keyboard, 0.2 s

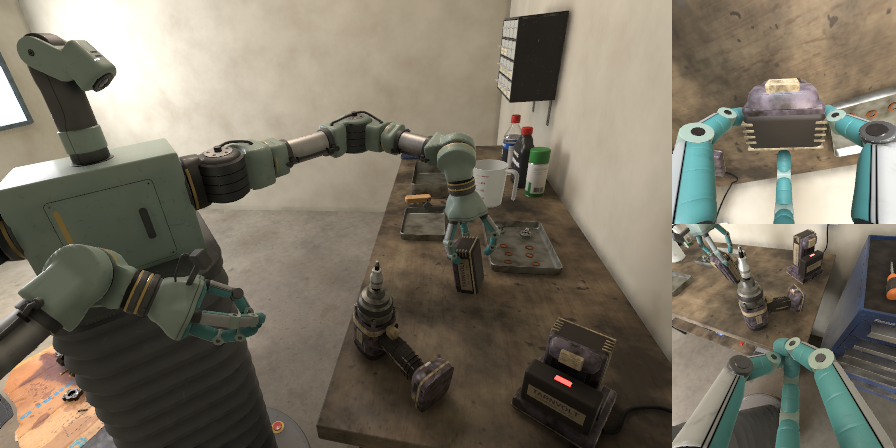R -171 382 427, 80 59 14, -19 47 -86, 3, tips 0 -3 144, 11 -11 144, 8 6 138. L 280 483 744, 17 98 -12, 9 10 99, 74, tips 0 52 146, 41 -27 147, -29 -17 145. Camera 596, -5 45 89, 99 11 0

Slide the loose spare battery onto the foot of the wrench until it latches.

R> x3 L> d1 f2 s1 x17 thumb 0 4 1 index 3 -6 1 middle -2 -2 0
